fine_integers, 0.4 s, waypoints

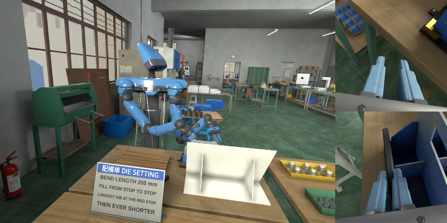R 507 403 964, 15 77 -62, 98 -19 0, 11. L 355 557 934, 67 31 -68, 42 -91 0, 23. Base. Camera 1745 104 1484, -97 3 -22, 2 100 4
50661,40276,96406,-18587,-15416,-9065,1111,35550,55666,93437,-26643,-5942,-11686,2279,0,0,0

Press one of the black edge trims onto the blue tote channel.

50642,40249,95409,-18589,-15411,-9061,0,35554,55654,93445,-26642,-5941,-11687,2279,10,6,-3
